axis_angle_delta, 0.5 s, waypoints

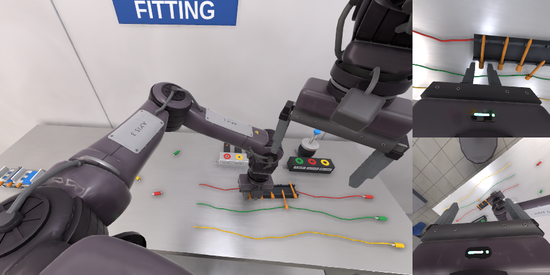R 374 8 444, 0 0 -100, 0 100 0, 110. L 499 100 33, -1 0 -100, 57 -82 0, 28. Base. Camera 125 48 670, 60 41 -69, 57 -82 0

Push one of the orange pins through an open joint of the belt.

right position: 0.0 0.0 0.0; rotation: -0.68 -0.69 -0.26 0.4
left position: -0.1 0.0 -0.3; rotation: -0.52 -0.83 0.20 0.1; gripper: 0.0
base: 0.0 0.0 0.0
